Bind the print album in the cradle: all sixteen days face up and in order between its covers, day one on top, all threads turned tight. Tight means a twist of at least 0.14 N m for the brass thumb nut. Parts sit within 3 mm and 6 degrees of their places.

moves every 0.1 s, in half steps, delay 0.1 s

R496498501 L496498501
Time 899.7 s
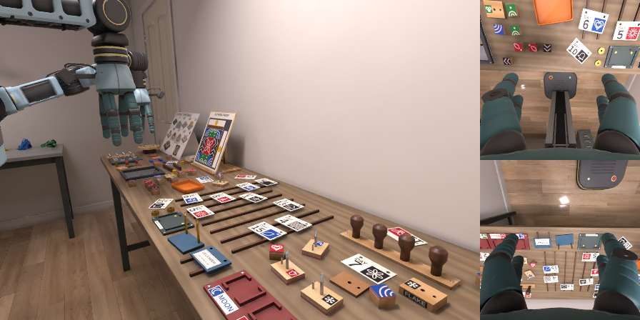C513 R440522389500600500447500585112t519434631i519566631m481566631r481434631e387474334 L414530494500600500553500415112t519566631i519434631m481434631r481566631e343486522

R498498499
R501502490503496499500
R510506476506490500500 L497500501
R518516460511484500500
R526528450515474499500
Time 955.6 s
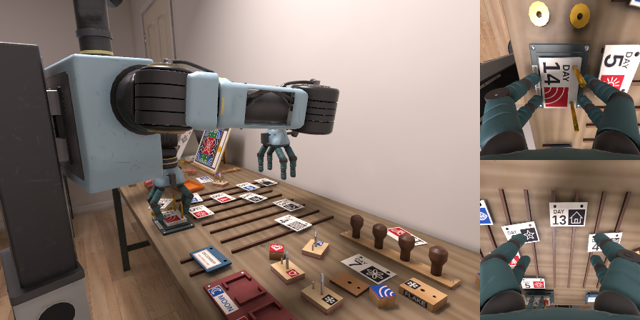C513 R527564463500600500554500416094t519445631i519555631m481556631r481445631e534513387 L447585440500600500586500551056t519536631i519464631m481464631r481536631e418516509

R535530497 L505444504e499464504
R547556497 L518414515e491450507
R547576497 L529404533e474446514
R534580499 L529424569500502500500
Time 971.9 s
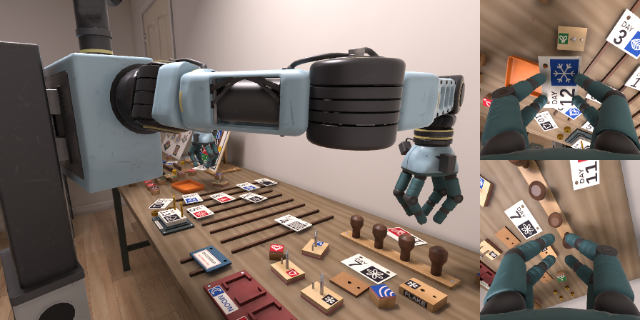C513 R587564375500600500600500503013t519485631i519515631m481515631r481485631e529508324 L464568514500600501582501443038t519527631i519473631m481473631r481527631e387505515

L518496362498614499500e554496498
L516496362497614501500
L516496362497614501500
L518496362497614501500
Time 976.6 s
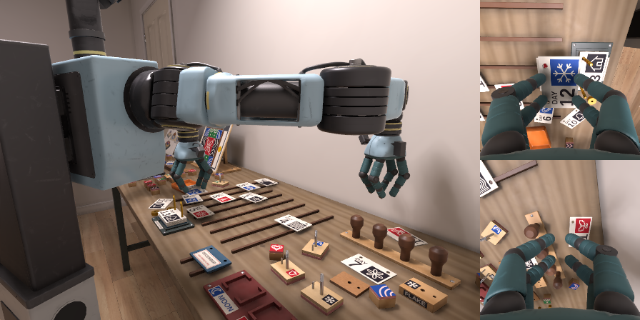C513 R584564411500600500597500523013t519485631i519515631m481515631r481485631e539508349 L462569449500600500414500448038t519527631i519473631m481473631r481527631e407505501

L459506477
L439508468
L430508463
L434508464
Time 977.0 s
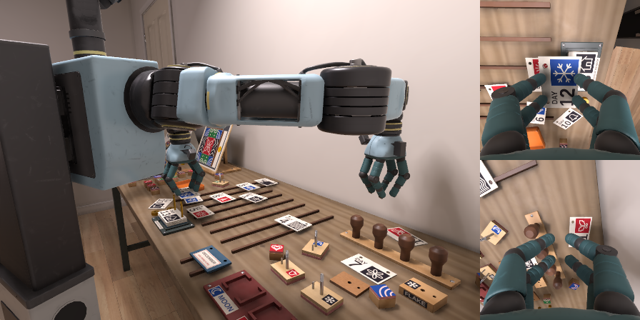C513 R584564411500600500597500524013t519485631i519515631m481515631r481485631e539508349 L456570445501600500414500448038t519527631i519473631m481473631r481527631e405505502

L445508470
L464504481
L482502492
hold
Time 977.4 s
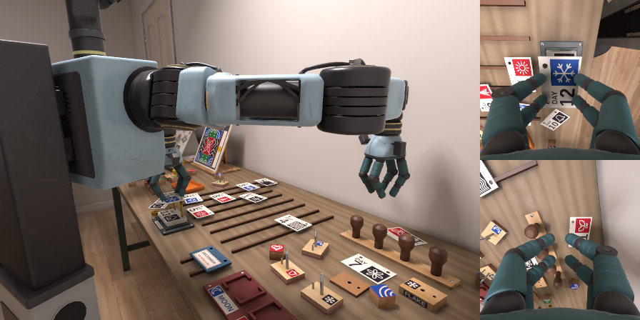C513 R584564411500600500597500523013t519485631i519515631m481515631r481485631e539508349 L447571440501600500414500448038t519527631i519473631m481473631r481527631e404506503

hold
hold
L496502499
L496506499
L498510499
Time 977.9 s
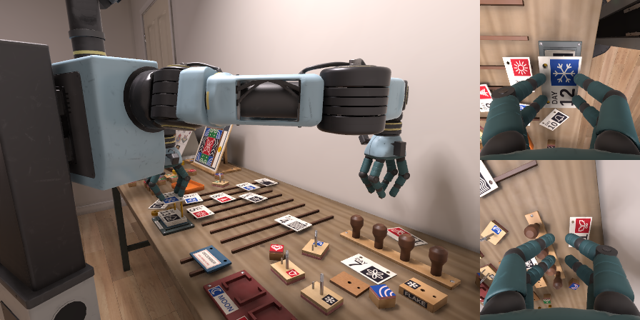C513 R584564411500600500597500524013t519485631i519515631m481515631r481485631e539508349 L447571440500600500414500448038t519527631i519473631m481473631r481527631e404506503

L498512499
L498512499
L496512499
L496510499
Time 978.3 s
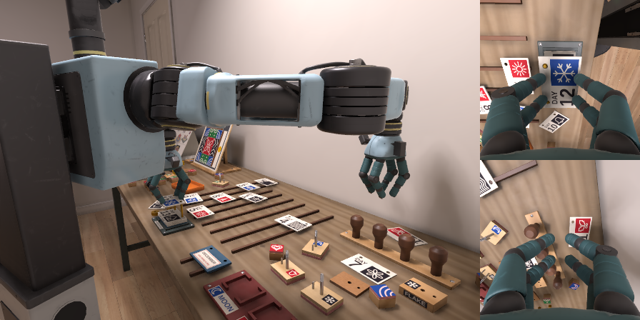C513 R584564411500600500597500523013t519485631i519515631m481515631r481485631e539508349 L447573440500600500414500448038t519527631i519473631m481473631r481527631e404507503

hold
L497504501
L498500499
hold
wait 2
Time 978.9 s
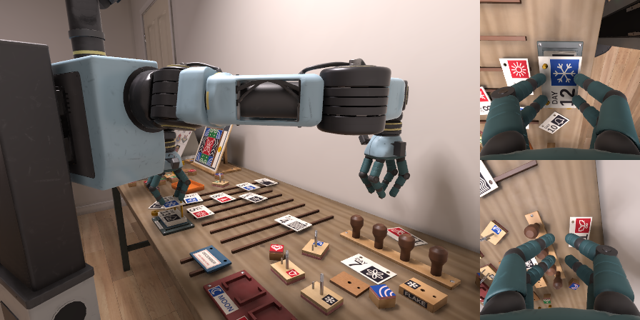C513 R584564411500600500597500523013t519485631i519515631m481515631r481485631e539508349 L447574440500600500414500448038t519527631i519473631m481473631r481527631e404507503

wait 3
L498502499500498500500
L498502499500496500500
L499504502
hold
L497502503498504499500
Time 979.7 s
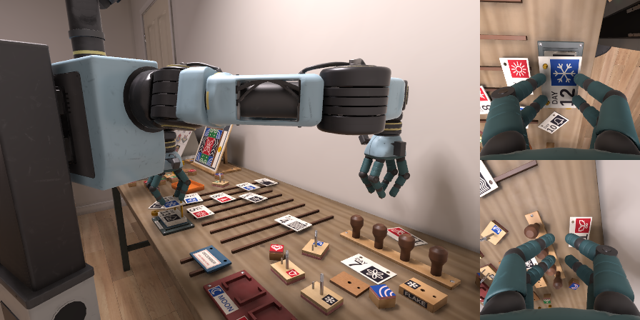C513 R584564411500600500597500523013t519485631i519515631m481515631r481485631e539508349 L447574440500600500415500447038t519527631i519473631m481473631r481527631e404507503

L495500502498508499500
L494498500500508500500
L495498496
L497500497500500500500
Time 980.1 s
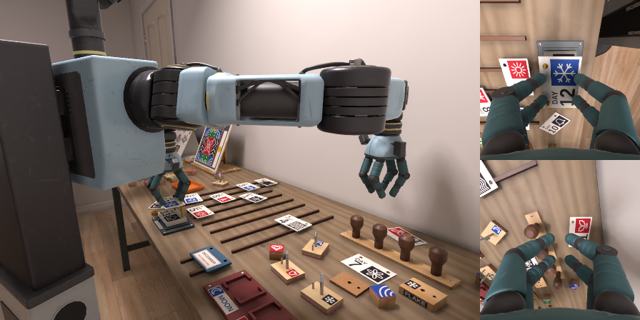C513 R584564411500600500597500523013t519485631i519515631m481515631r481485631e539508349 L447575441500600499414500450038t519527631i519473631m481473631r481527631e403508503

L498500499500496500500
hold
hold
L498500499
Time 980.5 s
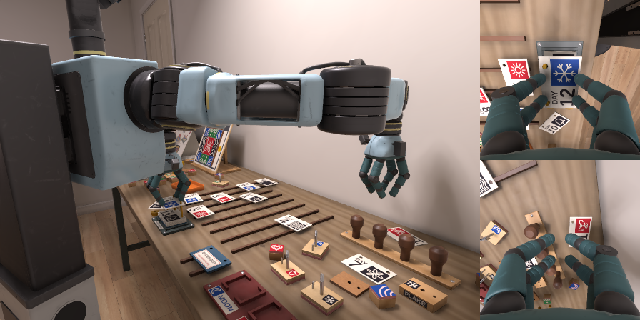C513 R584564411500600500597500523013t519485631i519515631m481515631r481485631e539508349 L447575441500600500414500449038t519527631i519473631m481473631r481527631e404508503

hold
hold
L498516499
L498532499
L496544499
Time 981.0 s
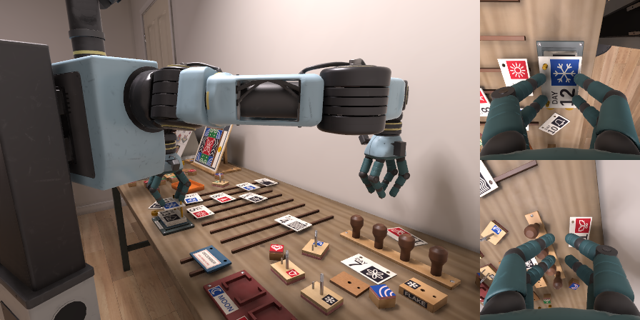C513 R584564411500600500597500523013t519485631i519515631m481515631r481485631e539508349 L447576441500600500414500449038t519527631i519473631m481473631r481527631e404508503

L496544499i500510498m500510498r500490498
L496532499t500497500i500506499m500505499r500494499
L498518499t500504500i500497500m500497500r500503500
L497508501t500509500i500492500m500492500r500508500
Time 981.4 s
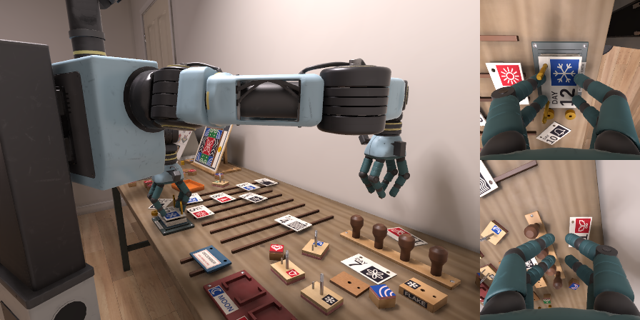C513 R584564411500600500597500523013t519485631i519515631m481515631r481485631e539508349 L447583440500600500414500449038t519527631i519473631m481473631r481527631e405512502

Lt500510500i500490500m500490500r500510500
Lt500506500i500492500m500492500r500508500
Li500496500m500496500r500504500
hold
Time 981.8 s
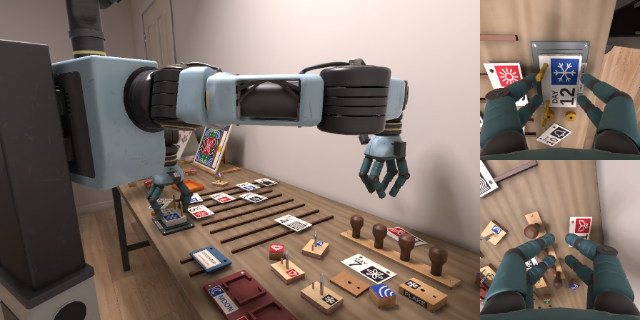C513 R584564411500600500597500523013t519485631i519515631m481515631r481485631e539508349 L447584441500600500414500449055t519536631i519465631m481465631r481535631e405512502

R501500498 L496494499
R519510494 L496474499
R542526489 L497448501500496500500
R558556484500498500500 L495422509500484500500
R559578482 L491408520500466500500
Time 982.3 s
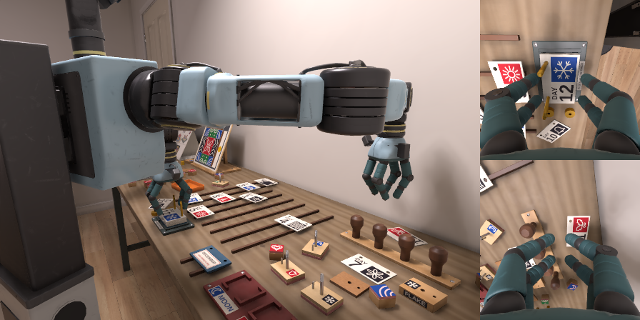C513 R587565410499600500597501524013t519485631i519515631m481515631r481485631e539509351 L447580441500600500414500448055t519536631i519464631m481464631r481536631e404510502

R541584487 L484426539500434500500
R520572492 L477454553500406500500
R505544498 L473478565500386500500
L470490568500380500500
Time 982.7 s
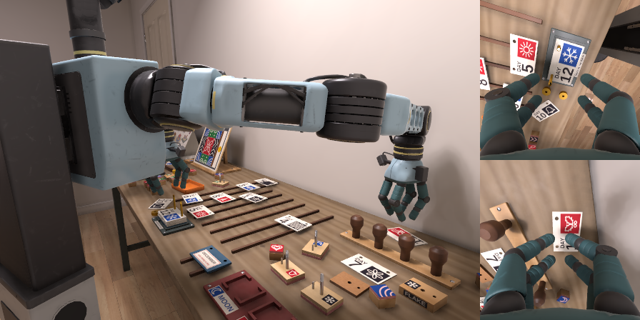C513 R596579408499600500597501524013t519485631i519515631m481515631r481485631e540513356 L445567446500600499436500423056t519536631i519464631m481464631r481536631e396504505

L472492569502380501500
L472494569502380501500
L474494567502380501500e428494505
L474496569500380500500e428494500
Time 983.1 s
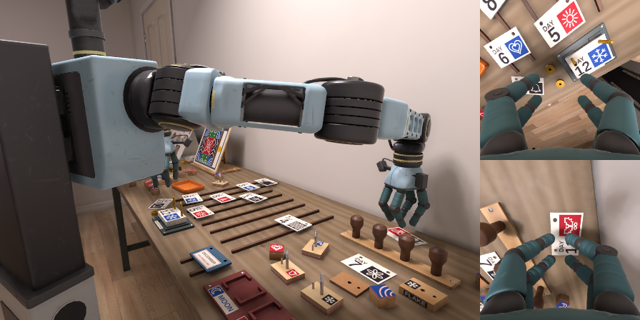C513 R596582408499600500597501524013t519485631i519515631m481515631r481485631e540513357 L440565458501600500503500400056t519536631i519464631m481464631r481536631e382504508

R496498499 L472494569500380500500
L472494569500382500500
L473494567502382501500
L474494563502386501500
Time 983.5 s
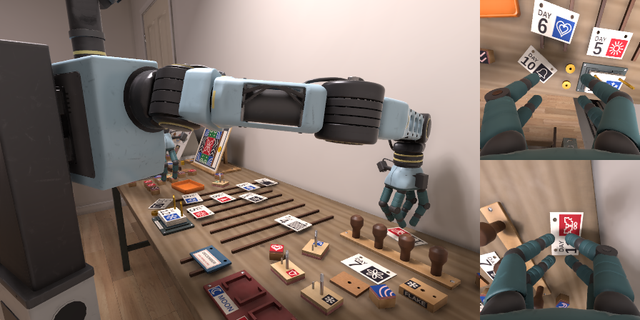C513 R596582408499600500597501524013t519485631i519515631m481515631r481485631e540513357 L436565470501600500569499427056t519536631i519464631m481464631r481536631e369504508

L477494553502404501500
L482496540502428501500
L490498524500458500500
L494500511
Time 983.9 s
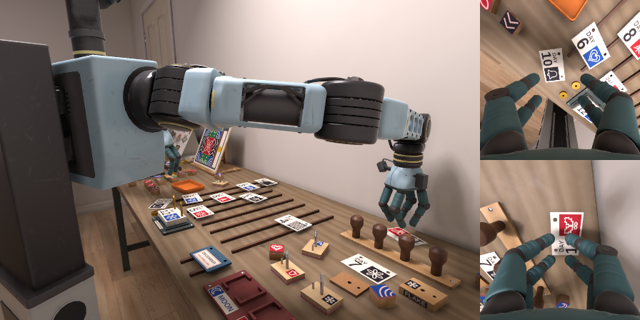C513 R596582408499600500597501524013t519485631i519515631m481515631r481485631e540513357 L432564480500600500598500479056t519536631i519464631m481464631r481536631e360504506

hold
hold
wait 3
R496496501
hold
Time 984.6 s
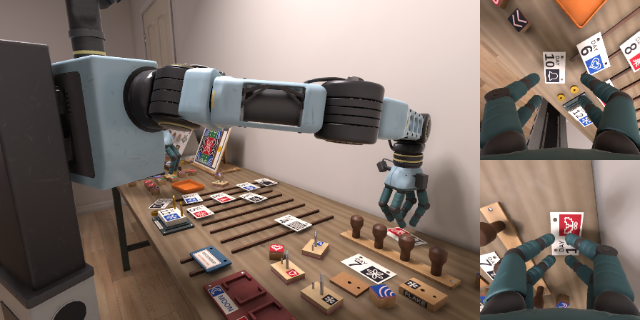C513 R596582408499600500597501524013t519485631i519515631m481515631r481485631e540513357 L432564482500600500599500487056t519536631i519464631m481464631r481536631e359505506

hold
hold
R500518500500502500500
R504538499
R504550501
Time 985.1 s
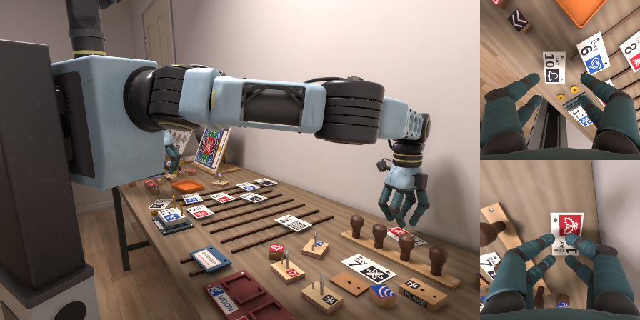C513 R596582408499600500597501524013t519485631i519515631m481515631r481485631e540513357 L432564482500600500599500487056t519536631i519464631m481464631r481536631e359505506

R502546501501502498500
R500532500
hold
hold
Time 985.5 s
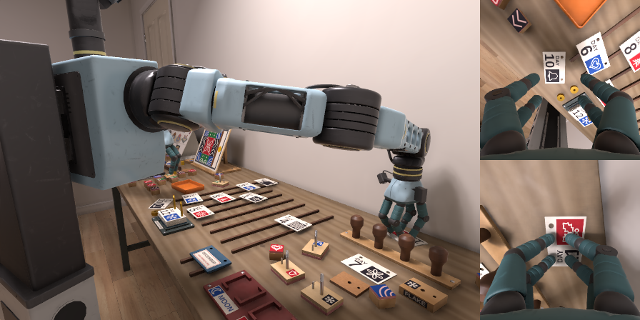C513 R597590408499600500597501523013t519485631i519515631m481515631r481485631e541516359 L432564482500600500599500487056t519536631i519464631m481464631r481536631e359505506

hold
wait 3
R497500497
R491500495
R486500491r500499500
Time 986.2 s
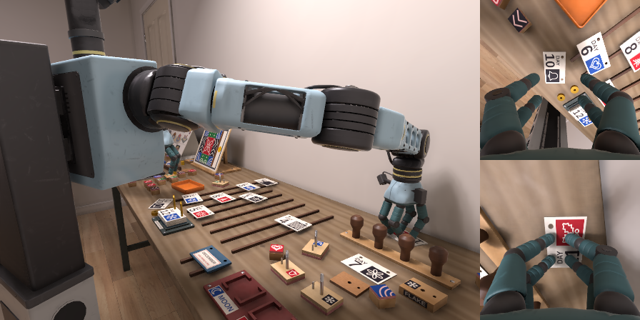C513 R597591408500600500597500523013t519485631i519515631m481515631r481485631e541516359 L432564482500600500599500487056t519536631i519464631m481464631r481536631e359505506

R481500489m500501500
R481500487i500501500
R486500491
hold
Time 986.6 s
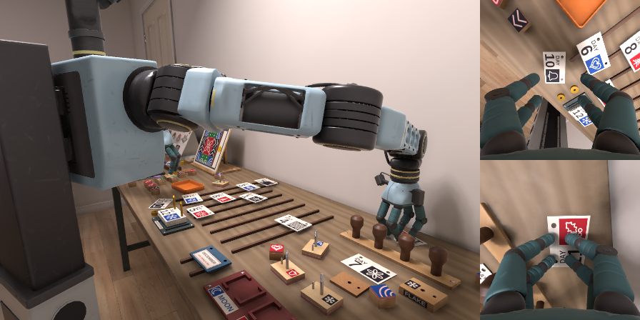C513 R594591407500600500597500523013t519485631i519515631m481515631r481485631e540515356 L432564482500600500599500487056t519536631i519464631m481464631r481536631e359505506

hold
hold
R498494499
R498486499t500493500i500507500m500507500r500494500
R501470503t500481500i500520500m500519500r500482500
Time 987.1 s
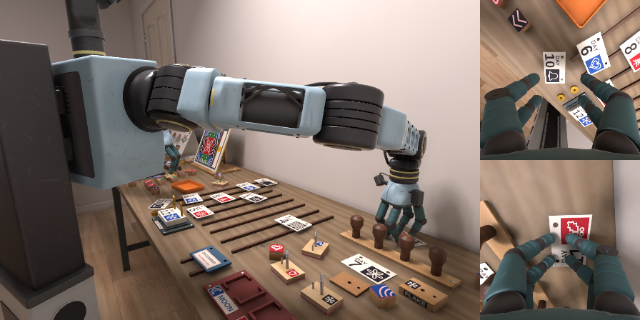C513 R594590406500600500597500523014t519485631i519516631m481516631r481485631e540515355 L432564482500600500599500487056t519536631i519464631m481464631r481536631e359505506

R504458506t500479500i500521500m500521500r500479500
R508452507t500484500m500516500
R508458507
R505470504
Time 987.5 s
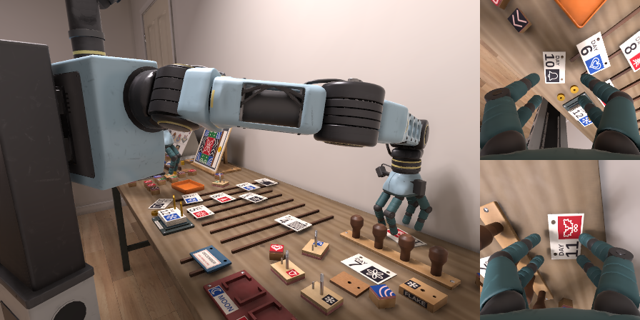C513 R595584407500600500597500523054t519464631i519535631m481535631r481465631e540514355 L432564482500600500599500487056t519536631i519464631m481464631r481536631e359505506

hold
R498494499
hold
hold
R503514503500498500500
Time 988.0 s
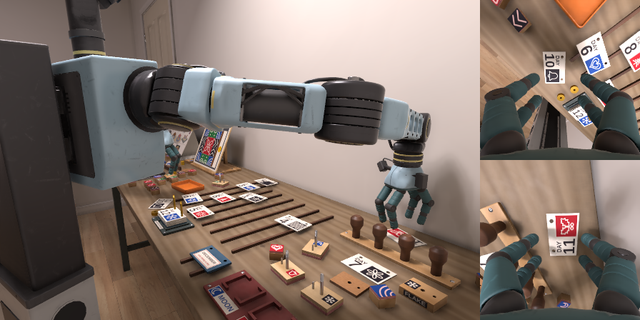C513 R596581408500600500597500523058t519463631i519537631m481537631r481463631e540513356 L432564482500600500599500487056t519536631i519464631m481464631r481536631e359505506

R509532505
R509548505
R504550501500498500500
R498536499
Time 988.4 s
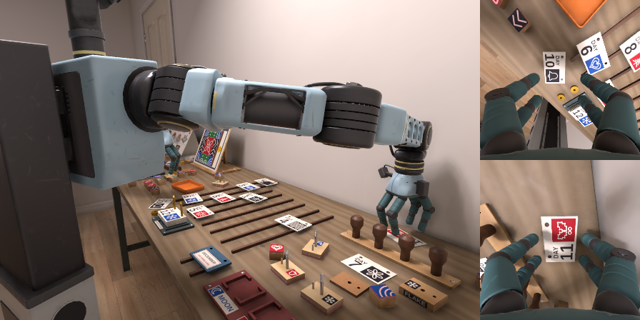C513 R597587408499600500597501524058t519463631i519537631m481537631r481463631e541515359 L432564482500600500599500487056t519536631i519464631m481464631r481536631e359505506

R496520499t500506500i500494500m500494500r500506500
Rt500512500i500488500m500488500r500512500
R497500501t500512500i500488500m500488500r500512500
Rt500512500i500488500m500488500r500512500
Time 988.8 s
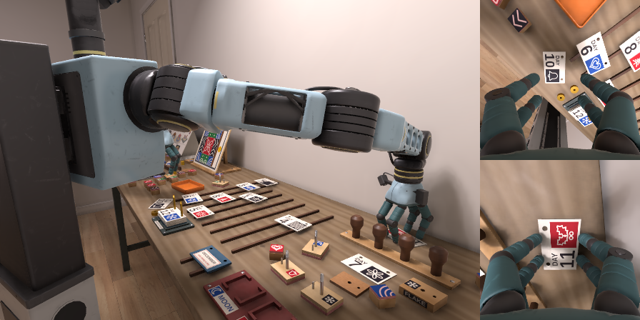C513 R597591408499600500597501525044t519470631i519531631m481531631r481469631e541517360 L432564482500600500599500487056t519536631i519464631m481464631r481536631e359505506

Rt500502499i500496499m500495499r500504499
Rt500504499i500492498m500492498r500508498
Rt500505498i500491497m500491497r500509497
hold
R498496499i500491498
R498472499
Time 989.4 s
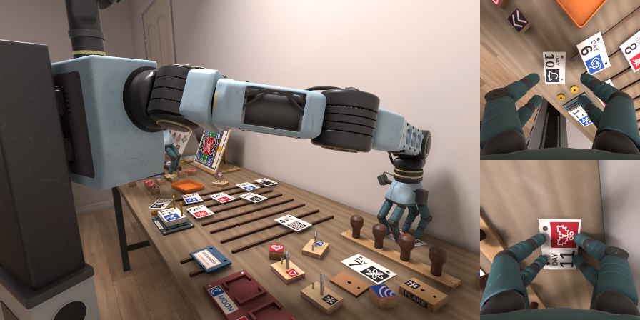C513 R597591408499600500597501525038t519473631i519527631m481527631r481473631e541517360 L432564482500600500599500487056t519536631i519464631m481464631r481536631e359505506

R498444499
R496408501500502500500
R487390502500506500500
R458394511500522500500
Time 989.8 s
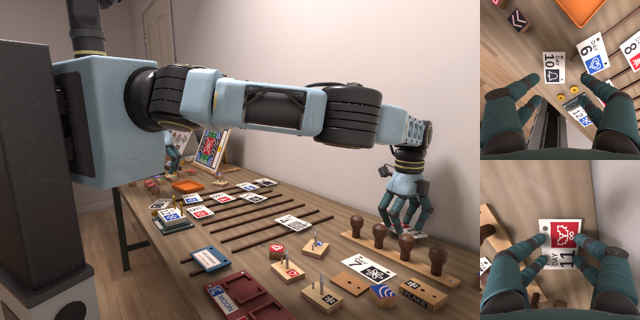C513 R597583409500600500597500524038t519473631i519527631m481527631r481473631e541515358 L432564482500600500599500487056t519536631i519464631m481464631r481536631e359505506

R428418519500542500500
R397452530500560500500
R380476534499572502500
R370492538499576502500
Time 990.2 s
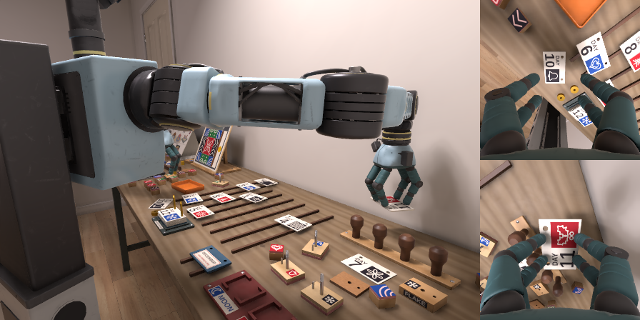C513 R588568412501600500600499504038t519473631i519527631m481527631r481473631e539510351 L432564482500600500599500487056t519536631i519464631m481464631r481536631e359505506

R369498537499578502500
R368500539499578502500
R368500539501578503500
R368500539501578503500
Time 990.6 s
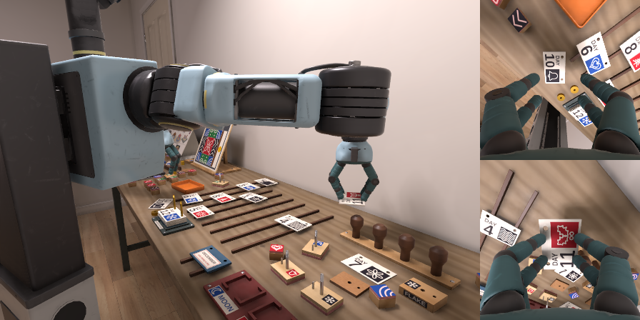C513 R566567418501600500591499459038t519473631i519527631m481527631r481473631e538509347 L432564482500600500599500487056t519536631i519464631m481464631r481536631e359505506

R366500538501578503500
R366500538501578503500
R368500539501578503500e513510536
R369500537501578503500e515508550
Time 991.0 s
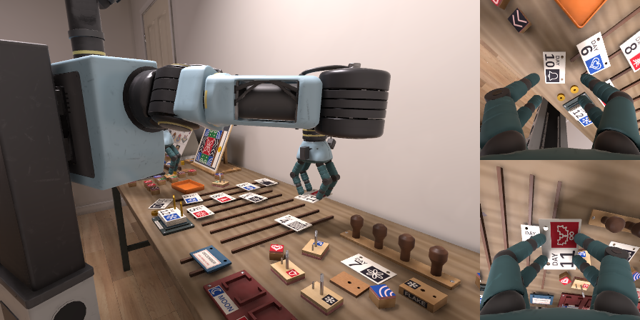C513 R544567425501600500564499423038t519473631i519527631m481527631r481473631e538510348 L432564482500600500599500487056t519536631i519464631m481464631r481536631e359505506

R369500537501578503500
R369500537501576503500
R370500539499576502500
R370500539499576502500
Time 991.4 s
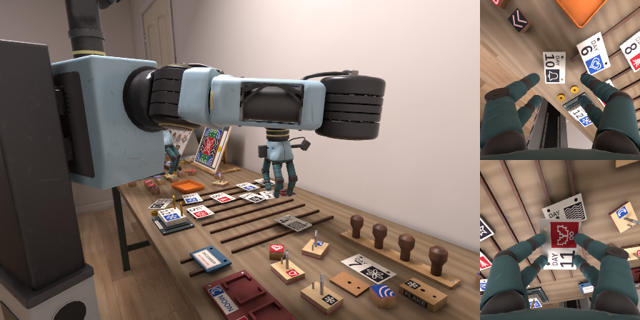C513 R521568431501600501522500402038t519473631i519527631m481527631r481473631e541512357 L432564482500600500599500487056t519536631i519464631m481464631r481536631e359504506

R370500538499578502500
R370500538501578503500
R371498536501578503500
R369498535501578503500
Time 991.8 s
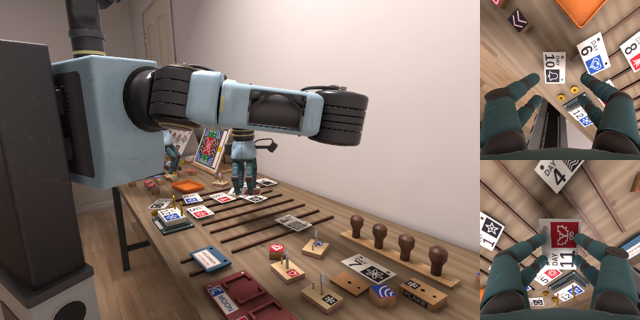C513 R499568438501600500476500403038t519473631i519527631m481527631r481473631e542517375 L432564482500600500599500487056t519536631i519464631m481464631r481536631e359504506

R371500536501578503500e462526629
R373500536502576501500
R377500536502574501500
R399502528499562502500
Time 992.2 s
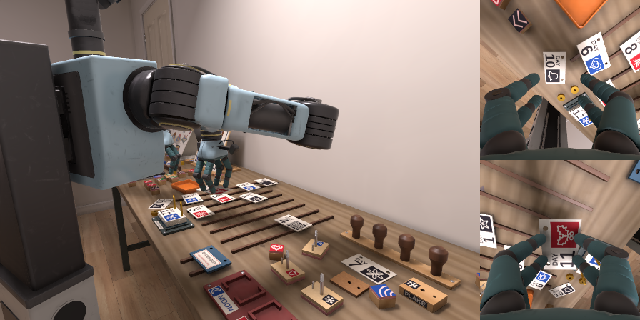C513 R477568444501600500435500424038t519473631i519527631m481527631r481473631e536522398 L432564482500600500599500487056t519536631i519464631m481464631r481536631e359505506

R425506521501546503500 L499498497
R459506509501526503500
R482504502
R496500499
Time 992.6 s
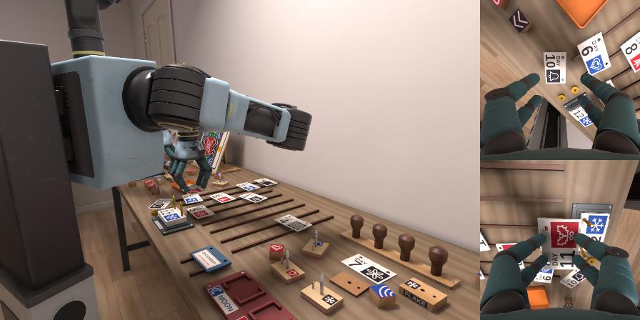C513 R462568449501600500415500447038t519473631i519527631m481527631r481473631e527525411 L432564482500600500599500487056t519536631i519464631m481464631r481536631e359504506

hold
hold
R501500498500500500500
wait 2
R503500497
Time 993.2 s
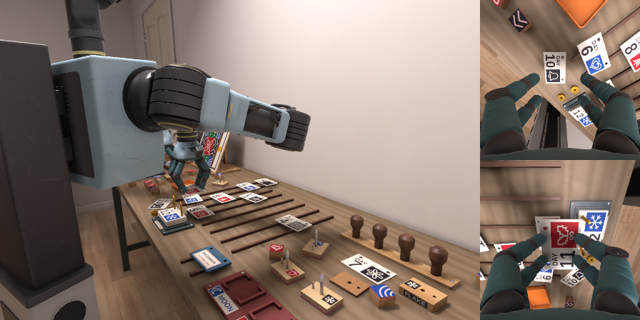C513 R461569449500600500415500448038t519473631i519527631m481527631r481473631e527526411 L432564482500600500599500487056t519536631i519464631m481464631r481536631e359504506

hold
hold
hold
R484504486
R464506475e487494519
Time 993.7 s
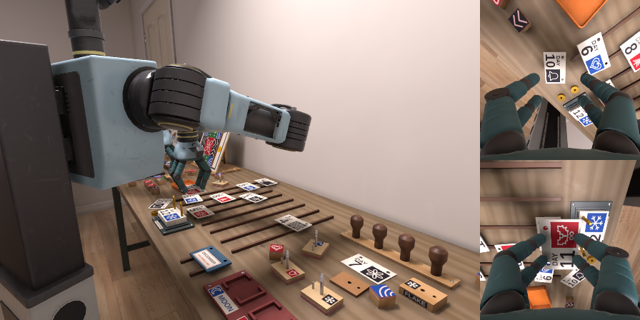C513 R462569449500600500415500448038t519473631i519527631m481527631r481473631e527526411 L432564482500600500599500487056t519536631i519464631m481464631r481536631e359504506

R444510461e481484531
R434510458
R440510460
R452506466
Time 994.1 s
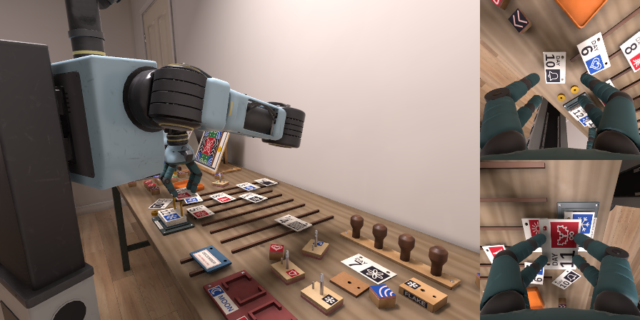C513 R454570444500600500415501448038t519473631i519527631m481527631r481473631e524524416 L432564482500600500599500487056t519536631i519464631m481464631r481536631e359504506

R469504479
hold
R496500494
hold
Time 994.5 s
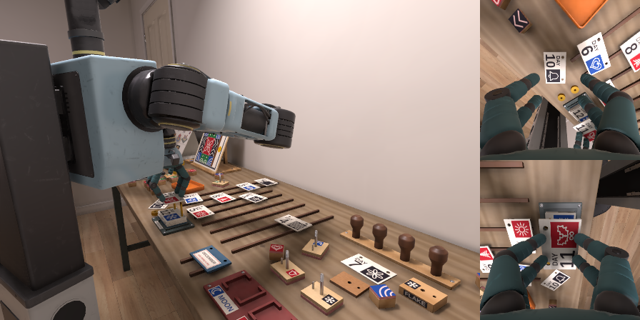C513 R447571440500600500415500448038t519473631i519527631m481527631r481473631e520526419 L432564482500600500599500487056t519536631i519464631m481464631r481536631e359504506

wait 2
R501500498
R501504498
R501508498
R501512498
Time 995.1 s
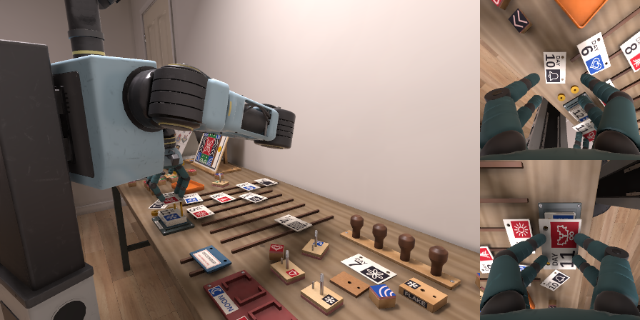C513 R448572440500600500415500448038t519473631i519527631m481527631r481473631e520526419 L432564482500600500599500487056t519536631i519464631m481464631r481536631e359504506

R499512497
R499512497
R499512497
hold
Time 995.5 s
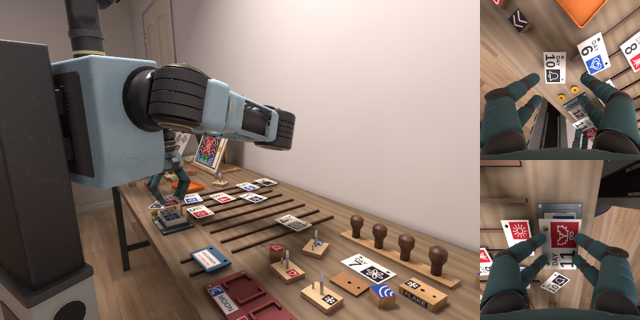C513 R447574440500600500415500448038t519473631i519527631m481527631r481473631e520527419 L432564482500600500599500487056t519536631i519464631m481464631r481536631e359504506

hold
hold
hold
R501516498
R501530498
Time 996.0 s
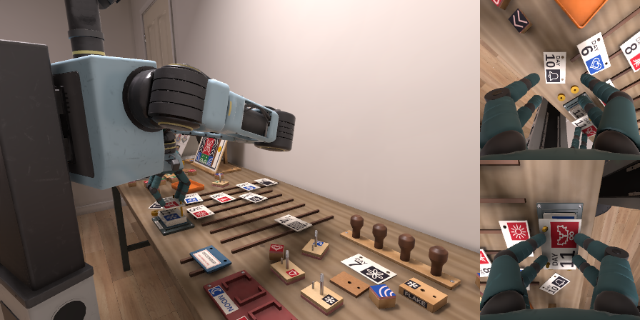C513 R447575440500600500415500448038t519473631i519527631m481527631r481473631e520527418 L432564482500600500599500487056t519536631i519464631m481464631r481536631e359504506

R501542496
R501540496r500509498
R499530496t500502499i500495499m500495499r500505499
R499516497t500496500i500503500m500503500r500497500
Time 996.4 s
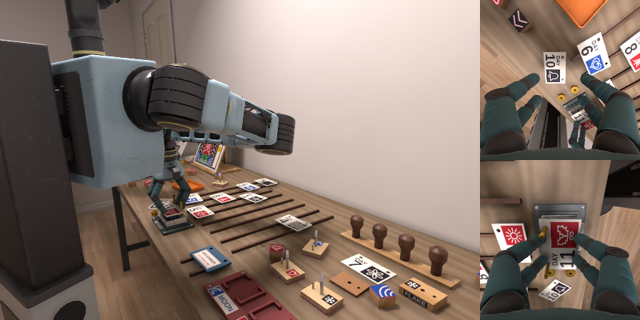C513 R448581440500600500415500448038t519473631i519527631m481527631r481473631e520529417 L432564482500600500599500487056t519536631i519464631m481464631r481536631e359504506

Rt500491500i500508500m500509500r500492500
Rt500491500i500510500m500510500r500490500
R501500498t500494500i500507500m500508500r500492500
Rr500496500
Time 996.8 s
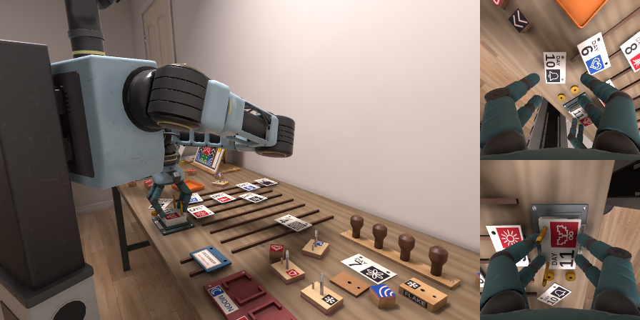C513 R447583440500600500415500448050t519466631i519532631m481533631r481468631e520530417 L432564482500600500599500487056t519536631i519464631m481464631r481536631e359504506

Rm500501500
R501496498 L499502497
R499474497 L495518496
R503446497 L491540495
